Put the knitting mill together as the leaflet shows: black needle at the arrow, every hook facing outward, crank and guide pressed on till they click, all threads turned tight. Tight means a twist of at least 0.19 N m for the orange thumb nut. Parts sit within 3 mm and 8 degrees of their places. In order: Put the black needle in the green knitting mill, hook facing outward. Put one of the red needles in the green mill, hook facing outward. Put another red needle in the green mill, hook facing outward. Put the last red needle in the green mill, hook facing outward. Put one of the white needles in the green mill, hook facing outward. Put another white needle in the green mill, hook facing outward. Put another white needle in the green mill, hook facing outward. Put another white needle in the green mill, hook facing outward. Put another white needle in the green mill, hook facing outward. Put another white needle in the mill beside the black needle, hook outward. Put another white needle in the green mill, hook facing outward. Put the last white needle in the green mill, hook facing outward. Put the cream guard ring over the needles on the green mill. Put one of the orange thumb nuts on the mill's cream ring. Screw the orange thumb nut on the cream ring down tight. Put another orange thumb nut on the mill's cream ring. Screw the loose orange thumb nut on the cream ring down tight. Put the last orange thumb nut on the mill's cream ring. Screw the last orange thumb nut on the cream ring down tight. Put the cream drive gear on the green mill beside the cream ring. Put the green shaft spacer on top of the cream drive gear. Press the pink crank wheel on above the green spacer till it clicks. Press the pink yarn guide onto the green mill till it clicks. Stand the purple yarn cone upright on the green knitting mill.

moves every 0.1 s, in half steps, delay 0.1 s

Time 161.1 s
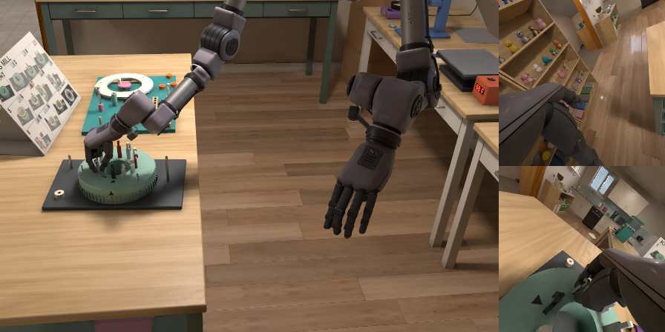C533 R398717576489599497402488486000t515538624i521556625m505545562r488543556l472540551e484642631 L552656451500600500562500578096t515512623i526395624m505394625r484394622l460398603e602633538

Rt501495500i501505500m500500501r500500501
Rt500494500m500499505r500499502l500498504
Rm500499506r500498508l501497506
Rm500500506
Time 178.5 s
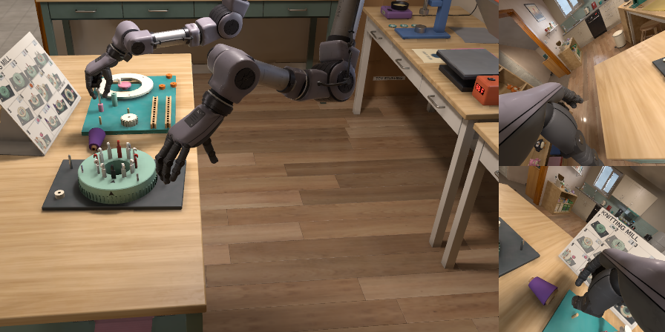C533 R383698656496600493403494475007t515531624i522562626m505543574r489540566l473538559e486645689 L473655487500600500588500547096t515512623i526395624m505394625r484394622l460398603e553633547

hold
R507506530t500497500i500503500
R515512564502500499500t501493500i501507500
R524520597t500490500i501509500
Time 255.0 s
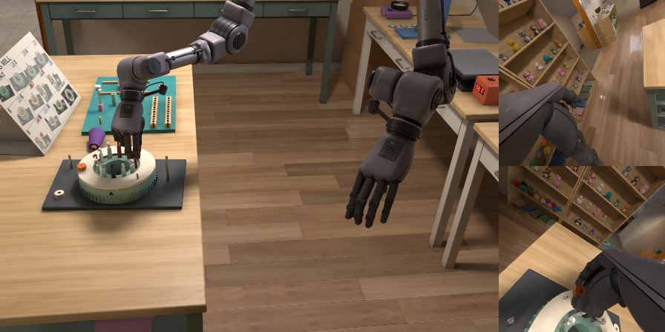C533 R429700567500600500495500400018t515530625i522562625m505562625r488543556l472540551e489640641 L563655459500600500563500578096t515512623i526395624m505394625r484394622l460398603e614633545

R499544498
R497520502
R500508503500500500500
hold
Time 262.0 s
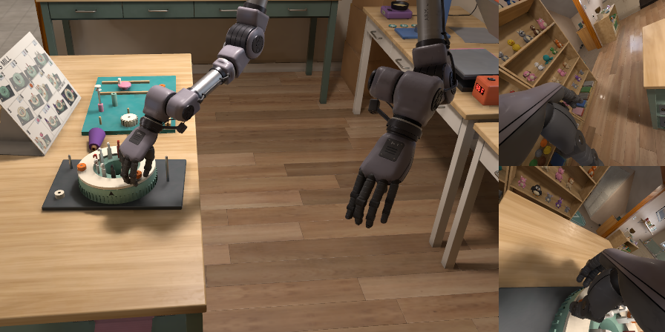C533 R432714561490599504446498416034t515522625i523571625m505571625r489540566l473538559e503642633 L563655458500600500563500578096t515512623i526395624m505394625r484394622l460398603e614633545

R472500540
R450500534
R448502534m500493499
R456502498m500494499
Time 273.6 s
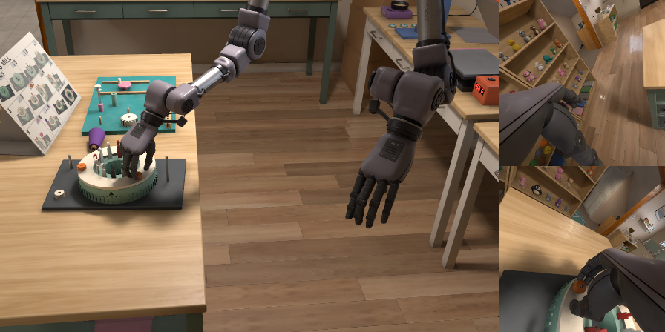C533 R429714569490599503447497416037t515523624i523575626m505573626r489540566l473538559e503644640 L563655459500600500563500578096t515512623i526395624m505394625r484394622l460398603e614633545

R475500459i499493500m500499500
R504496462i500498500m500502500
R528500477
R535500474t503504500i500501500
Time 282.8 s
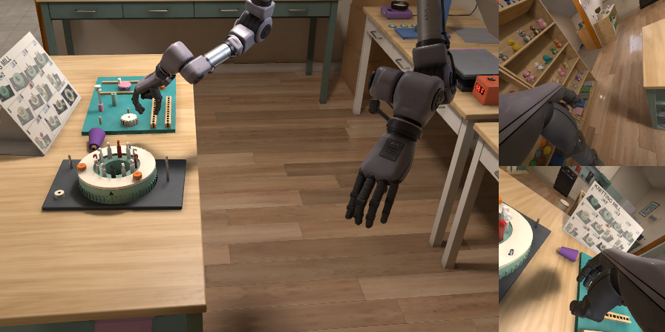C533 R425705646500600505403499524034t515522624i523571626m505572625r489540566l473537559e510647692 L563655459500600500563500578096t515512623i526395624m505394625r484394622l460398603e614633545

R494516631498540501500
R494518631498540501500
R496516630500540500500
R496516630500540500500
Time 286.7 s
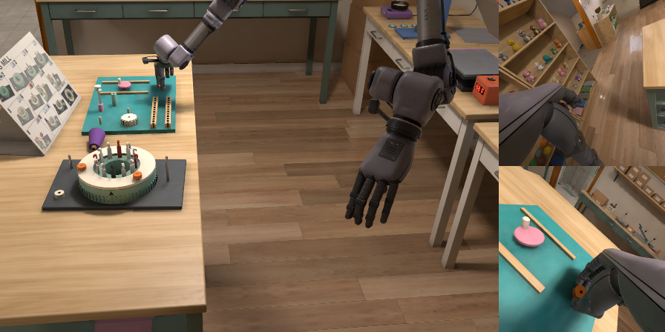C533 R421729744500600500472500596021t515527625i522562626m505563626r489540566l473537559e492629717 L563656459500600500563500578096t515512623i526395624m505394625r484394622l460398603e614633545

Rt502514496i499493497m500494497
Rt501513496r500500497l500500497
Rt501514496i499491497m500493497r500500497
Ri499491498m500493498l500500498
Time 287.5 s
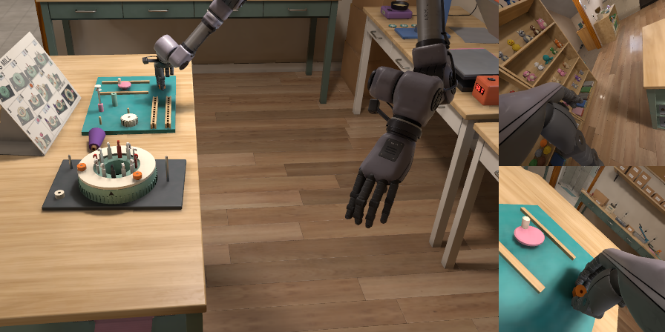C533 R421729743500600500472500596018t515529624i522562626m505562626r489540559l473537554e492629717 L563655459500600500563500578096t515512623i526395624m505394625r484394622l460398603e614633545

R499452481500492500500
R498450440500480500500r500501498l500501498
R499462401500468500500
R496472379499460498500
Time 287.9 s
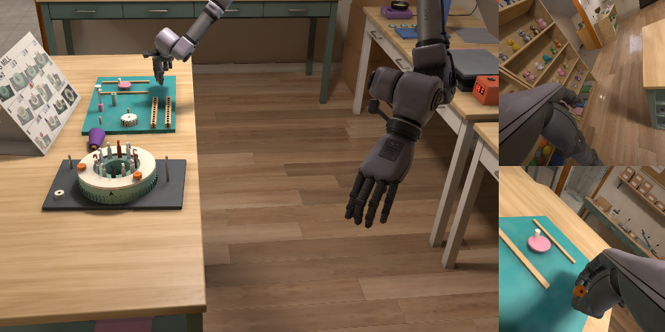C533 R420720736500600501463499593018t515529624i522562626m505562626r488542556l473539552e493621726 L563656459500600500563500578096t515512623i526395624m505394625r484394622l460398603e614633545

R495480372499456498500
R494482368497454500500
R496482369498456501500
R495482372500456500500
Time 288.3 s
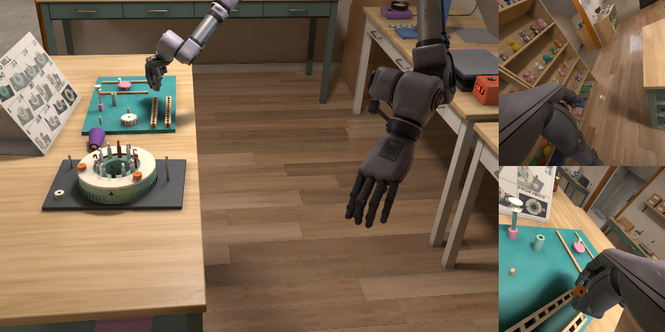C533 R420715709500600500436500577018t515529624i522562626m505562626r488542556l472539551e496623726 L563655459500600500563500578096t515512623i526395624m505394625r484394622l460398603e614633545

R495482372500456500500
R494482368497456500500
R496482374497456500500
R494482370498456501500
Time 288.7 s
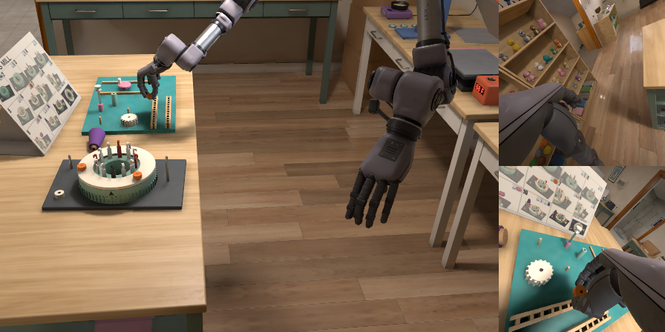C533 R419711682500600500415500553018t515529624i522562626m505562626r488542556l472539551e500632718 L563656459500600500563500578096t515512623i526395624m505394625r484394622l460398603e614633545

R496482374500456500500
R494482370500456500500
R495482375500456500500
R495482372498456501500
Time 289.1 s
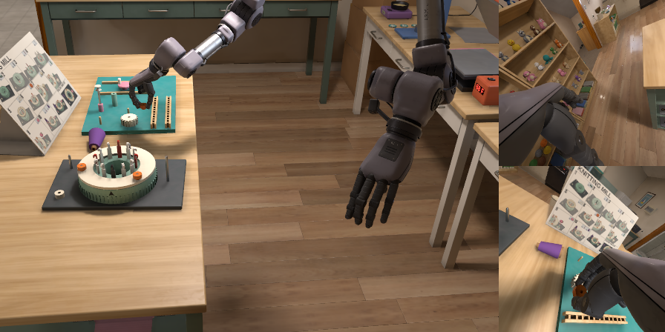C533 R417707655500600501403500523018t515529624i522562626m505562626r488542556l472539551e503641704 L563656459500600500563500578096t515512623i526395624m505394625r484394622l460398603e614633545

R496480374497458500500
R495480372499456498500
R495480372500456500500
R495482372498456501500
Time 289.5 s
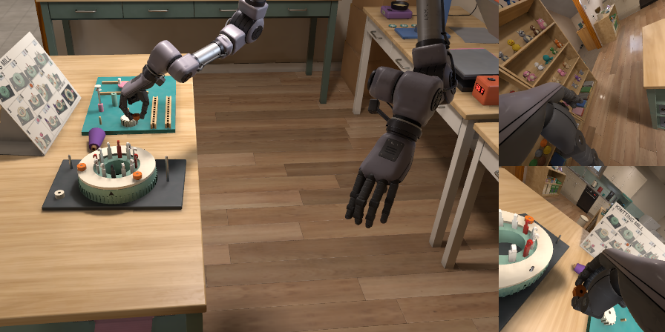C533 R416703628500600500400500492018t515529624i522562626m505562626r488542556l472539551e503647686 L563656459500600500563500578096t515512623i526395624m505394625r484394622l460398603e614633545

R496496386498460501500
R497520415500470500500
R499536448500482500500
R501540477
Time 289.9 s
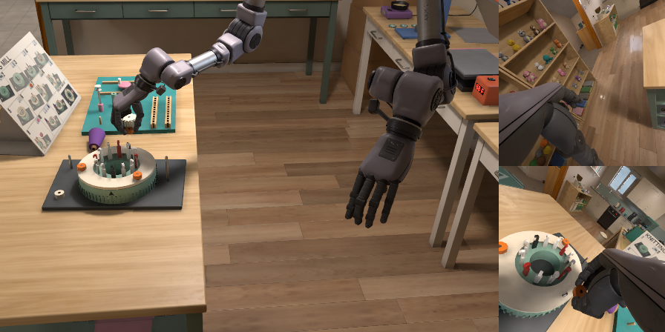C533 R416705607500600500406500467018t515529624i522562626m505562626r488542556l472539551e502649668 L563656459500600500563500578096t515512623i526395624m505394625r484394622l460398603e614633545

R500528497
R500516503
hold
hold
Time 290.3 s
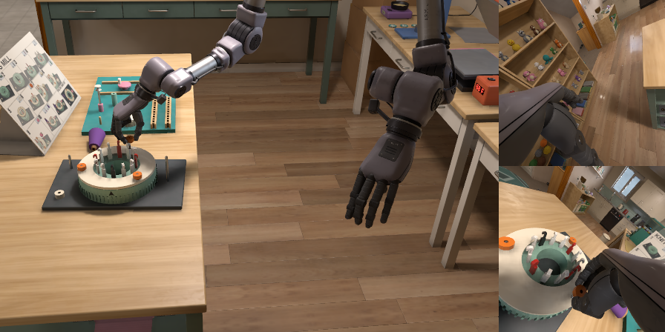C533 R416710605500600500406500466018t515529624i522562626m505562626r488542556l472539551e501648665 L563656459500600500563500578096t515512623i526395624m505394625r484394622l460398603e614633545

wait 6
R500502500
R498506501
R498508501498500501500
R498508501
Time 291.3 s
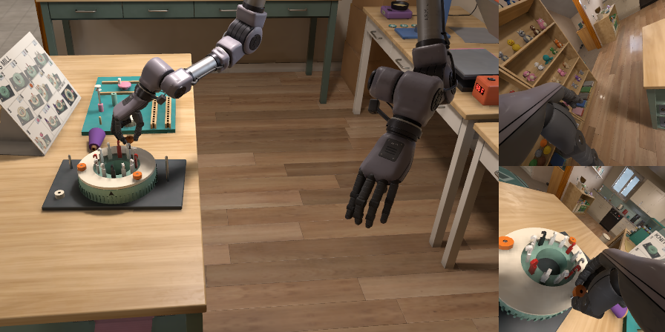C533 R416710606500600500406500466018t515529624i522562626m505562626r488542556l472539551e501648665 L563655459500600500563500578096t515512623i526395624m505394625r484394622l460398603e614633545

R501510502
R500510500
R500508500
R500508500
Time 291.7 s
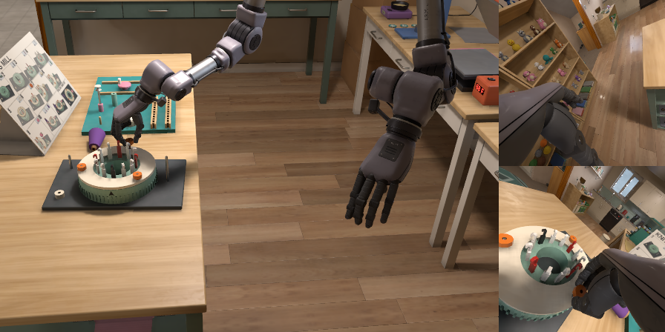C533 R415712606499600499406499466018t515529624i522562626m505562626r488542556l472539551e501648665 L563655459500600500563500578096t515512623i526395624m505394625r484394622l460398603e614633545

R500510500
R500510500
R500506500
hold
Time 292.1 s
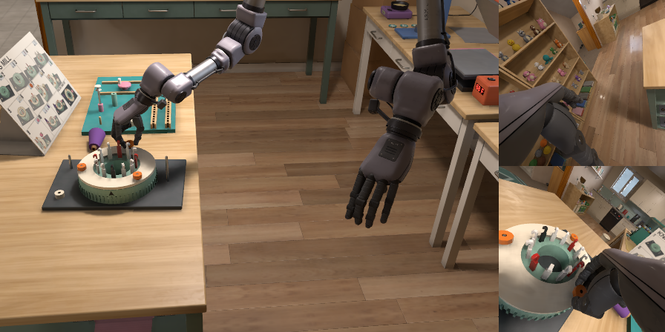C533 R415714606499600499406499466018t515529624i522562626m505562626r488542556l472539551e501648664 L563656459500600500563500578096t515512623i526395624m505394625r484394622l460398603e614633545

hold
hold
R500500500500518500500t501511498i499493498m500494498r500501500l500501499
R499500498500536500500t501509498m500495498
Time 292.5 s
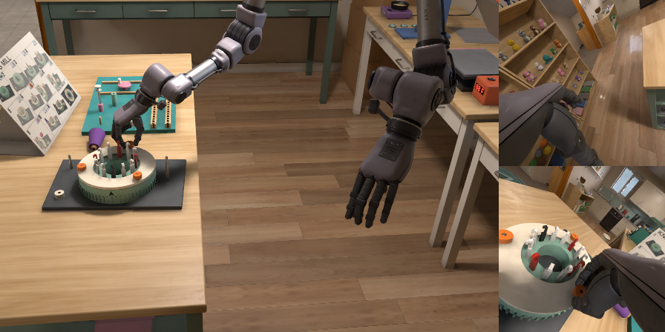C533 R415714606499600499406499466018t515529624i522562626m505563626r488542556l472539551e501648664 L563656459500600500563500578096t515512623i526395624m505394625r484394622l460398603e614633545

R499500498500544500500t501508498i500494498m500496498l500501500
R500500500500546500500t502507498i500495498r500500501l500500501
R500500500500546500500m500497499
R500500500502546499500t502507499i500496499r500499502l500499502
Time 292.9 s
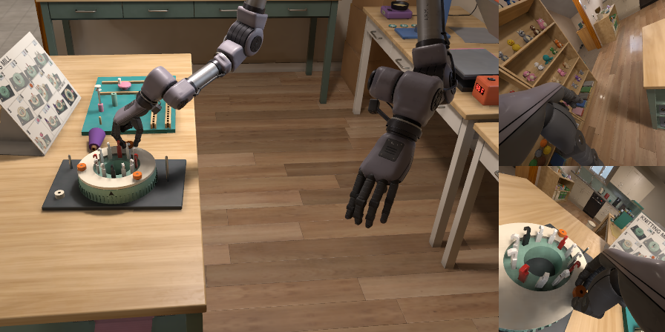C533 R415714606499600499400499494019t514528624i522562626m505563625r488543556l472540551e502648658 L563656459500600500563500578096t515512623i526395624m505394625r484394622l460398603e614633545

R499500498502546499500t502506499r500499502
R499500498500542500500t501504499i500497499m500498499
R502500499501526502500t500502500i500499500m500499500r500500499l500500499
Rt500500499i500501500m500501500r500501498l500501499
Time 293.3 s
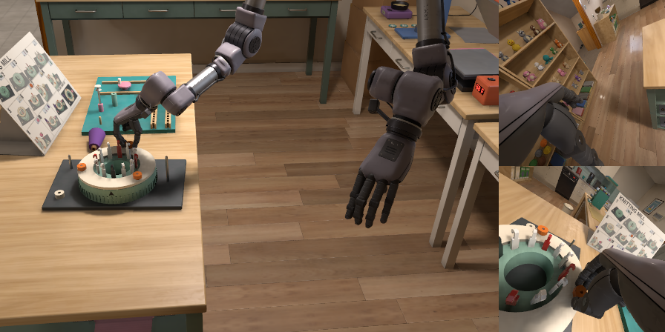C533 R415714606499600500403499526020t515528625i522562626m505563626r488542558l472539553e500646650 L563656459500600500563500578096t515512623i526395624m505394625r484394622l460398603e614633545

Rt500499500
Ri500501500m500501500
Rt501499500
Rt501497500i500503500m500503500
Rt500494500i501508499m500508499r500499503l500499502
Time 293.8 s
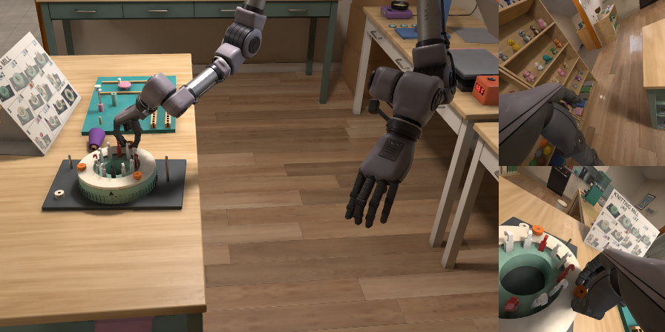C533 R415714606499600500405499530023t515526624i522564626m505565626r488543556l472540552e500646649 L563656459500600500563500578096t515512623i526395624m505394625r484394622l460398603e614633545

Rt500496500i501507499m500507499r500499505l501498505
Rt500499500m500503500r500499505l501498506
R500500497i500501500r500499505
R508502474499500498500m500499500r500499504l500500503
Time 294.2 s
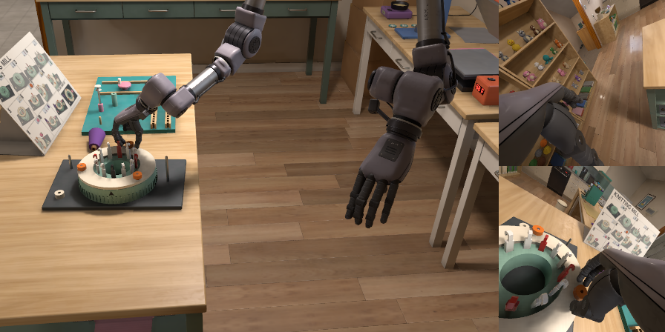C533 R415714606499600500405499530034t515522624i523571625m505572626r488542561l473538557e500646649 L563656459500600500563500578096t515512623i526395624m505394625r484394622l460398603e614633545

R515502457r500499504
R517500483l500500501
R517500527
R520502555m500495499
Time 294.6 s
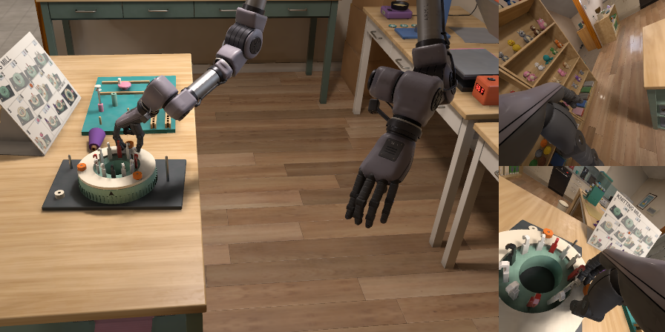C533 R417714601499600499405499530036t515523624i523571625m505576627r489540566l473538559e501645645 L563655458500600500563500578096t515512623i526395624m505394625r484394622l460398603e614633545

R517504557500502497500m500491498
R485506543m500492498
R453504527i499492499m500499499
R451498494i500496500m500502500
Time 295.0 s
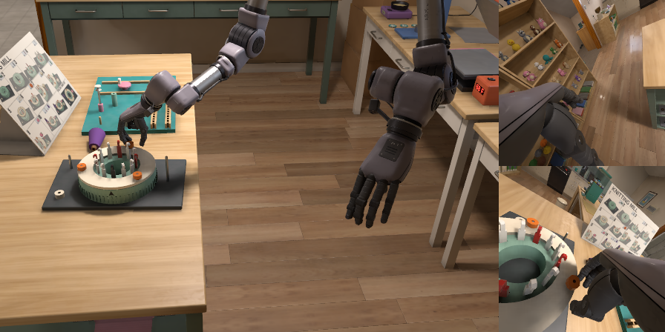C533 R417715611500600500405500530033t515523624i523572625m505568625r489540566l473538559e503648654 L563656459500600500563500578096t515512623i526395624m505394625r484394622l460398603e614633545

R472496466i500499500
R484498452t502502500i500501500
R483496446t506504500
R510496453t507508499
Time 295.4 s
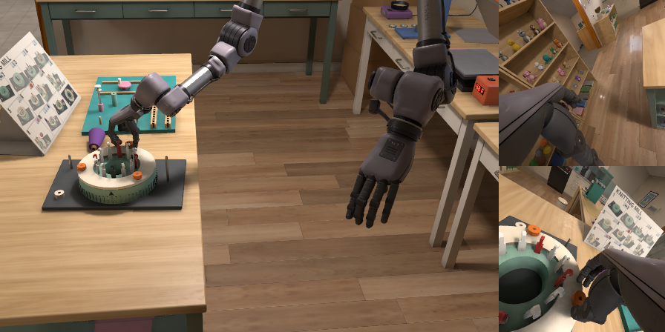C533 R411715605501600500405501530039t511516625i523570625m505571625r489540566l473538559e497645648 L563656459500600500563500578096t515512623i526395624m505394625r484394622l460398603e614633545

R547498470t503506499
R555504507t500501500
R532500536
R519502556t499499500
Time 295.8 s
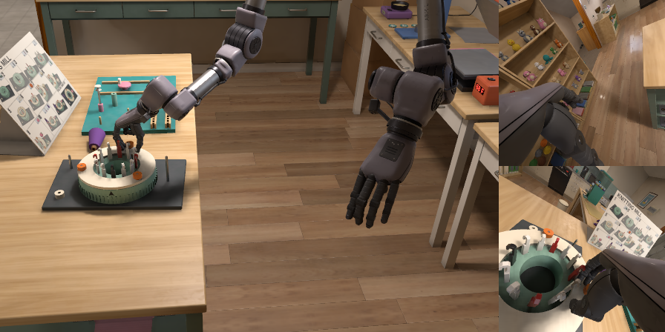C533 R417714601500600499405500530035t516524624i523571625m505576626r489540566l473538559e501645645 L563655459500600500563500578096t515512623i526395624m505394625r484394622l460398603e614633545

R517506557m500492499
R485506543m500493499
R453504527i499493499m500498500
R451498494m500501500
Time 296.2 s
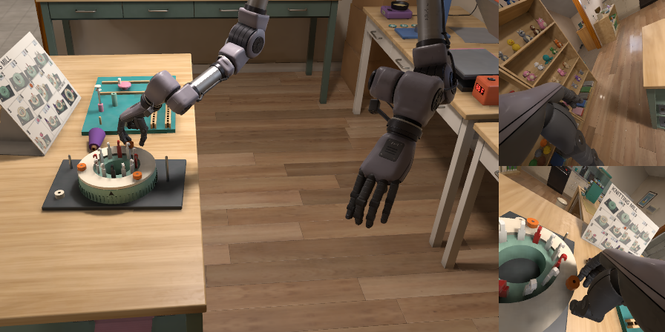C533 R417715611500600500405500530033t515523624i523572625m505569625r489540566l473538559e503648654 L563656459500600500563500578096t515512623i526395624m505394625r484394622l460398603e614633545

R475498466i500499500
R483498450
R481496447t505505500i500501500
R508494454t506508500
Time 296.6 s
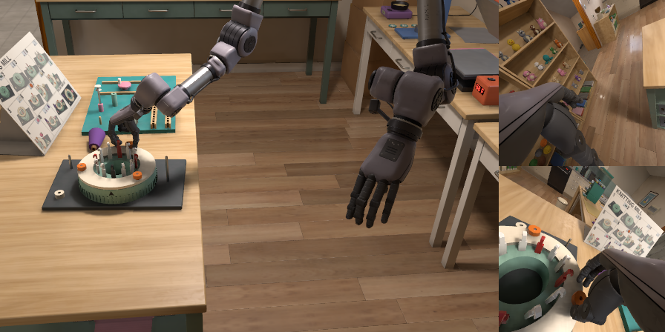C533 R411715605501600500405501530039t512517625i523570625m505571625r489540566l473538559e497645648 L563656459500600500563500578096t515512623i526395624m505394625r484394622l460398603e614633545

R550500473t502505500
R556504506t500501500
R530500535t499499500
R519502556
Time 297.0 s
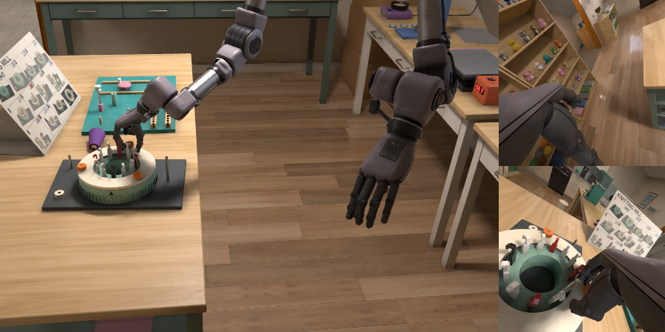C533 R417714601500600499405500530035t516524624i523571625m505576627r489540566l473538559e501645645 L563655459500600500563500578096t515512623i526395624m505394625r484394622l460398603e614633545

R517506557m500492498
R485506543m500492498
R452504526i499493500m500498500
R450496492m500501500
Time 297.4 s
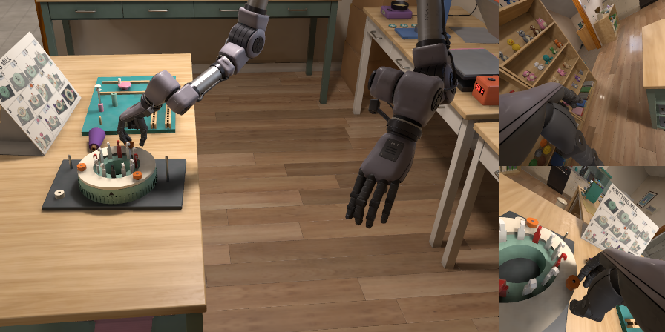C533 R417715611500600500405500530033t515523624i523572625m505569625r489540566l473538559e503648654 L563656459500600500563500578096t515512623i526395624m505394625r484394622l460398603e614633545

R475498466i500499500
R484498452m500501500
R483496446t505505500i500501500
R508494454t506508499
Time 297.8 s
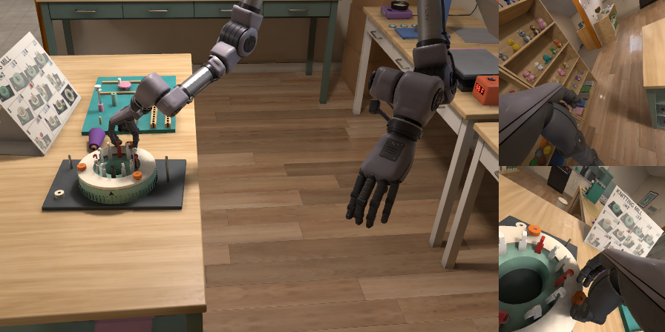C533 R411715605501600500405501530039t512516625i523570625m505570625r489540566l473538559e497645648 L563656459500600500563500578096t515512623i526395624m505394625r484394622l460398603e614633545

R547500470
R555504507t500501500
R532500536t499499500
R519502556
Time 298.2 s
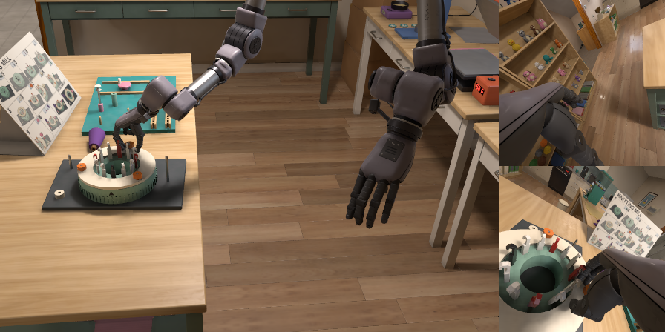C533 R417714601500600499405500530035t516524624i523571625m505576626r489540566l473538559e501645645 L563655459500600500563500578096t515512623i526395624m505394625r484394622l460398603e614633545

R517506557t499499500m500493498
R486506545m500493498
R453504527i499493499m500498500
R448498494m500500501
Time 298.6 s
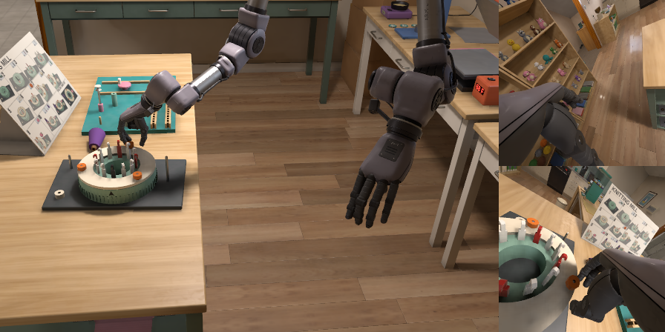C533 R417715611500600500405500530033t515523624i523572626m505570624r489540566l473538559e503648654 L563656459500600500563500578096t515512623i526395624m505394625r484394622l460398603e614633545

R472496466i500499500m500501501
R486498451m500501500
R483496446t506505500i500501500
R508494454t506508500
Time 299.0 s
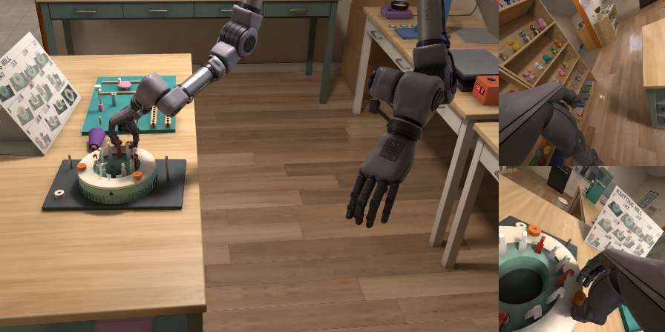C533 R411715605501600500405501530039t512517625i523570625m505571625r489540566l473538559e497645648 L563656459500600500563500578096t515512623i526395624m505394625r484394622l460398603e614633545

R549498472
R556504506t500501500
R532502536t499499500
R519502556
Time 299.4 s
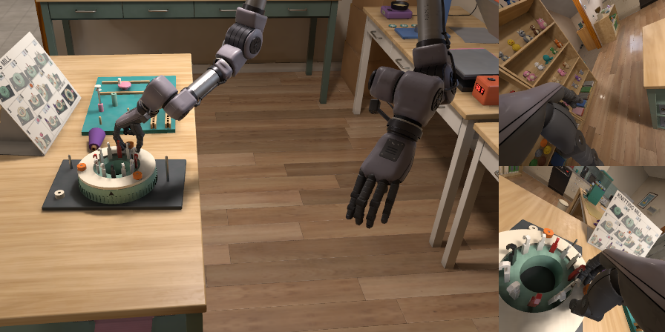C533 R417714601500600499405500530035t516524624i523571625m505576626r489540566l473538559e501645645 L563655459500600500563500578096t515512623i526395624m505394625r484394622l460398603e614633545

R518506559m500492498
R485506543m500492498
R450504527i499492499m500498500
R448498494i500496500m500501501
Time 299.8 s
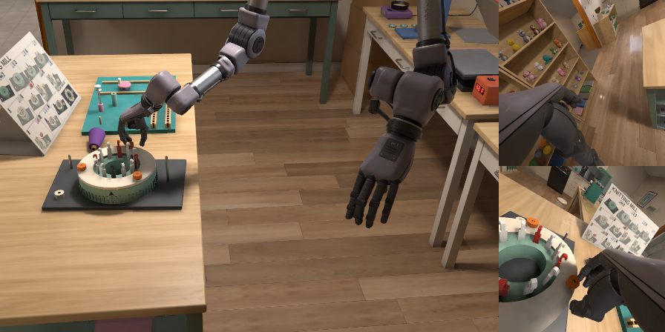C533 R417715611500600500405500530033t515523624i523572625m505569625r489540566l473538559e503648654 L563656459500600500563500578096t515512623i526395624m505394625r484394622l460398603e614633545

R475498466i500499500
R486498451i500501500m500501500
R479494451t505505500
R499494481t506508500
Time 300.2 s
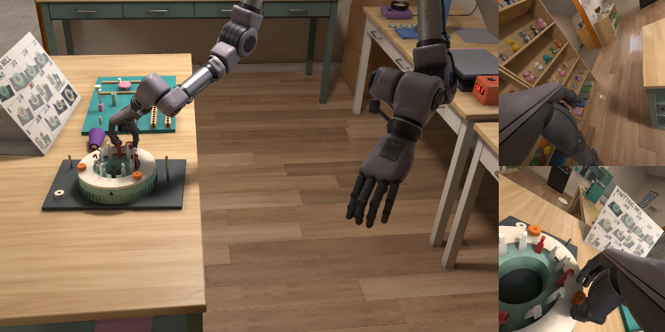C533 R411715605501600500405501530039t512517625i523570625m505570625r489540566l473538559e497645648 L563656459500600500563500578096t515512623i526395624m505394625r484394622l460398603e614633545

R530500517
R536506526t500501500
hold
Rt498499500
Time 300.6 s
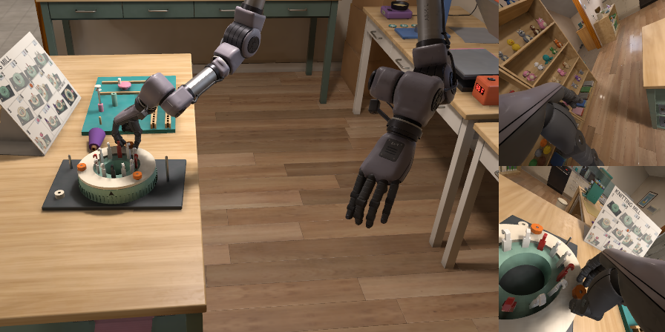C533 R415715606500600500405500531032t516524625i523571625m505571625r489540566l473538559e499646649 L563656459500600500563500578096t515512623i526395624m505394625r484394622l460398603e614633545

hold
hold
hold
R510500473
